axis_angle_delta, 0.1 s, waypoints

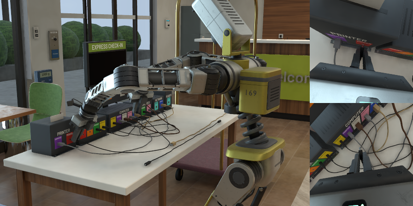R 529 43 115, 45 -21 -87, -42 -91 0, 11. L 570 394 53, 50 7 -86, 14 -99 0, 10. Base. Camera -657 1470 523, 59 -78 -20, -80 -60 0

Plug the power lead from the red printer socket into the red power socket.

right position: 0.0 -0.1 0.1; rotation: 0.04 -0.16 -0.99 0.4; gripper: 0.0
left position: 0.5 0.1 -0.1; rotation: -0.63 0.77 -0.10 0.4; gripper: 0.0
base: 0.0 0.0 0.0
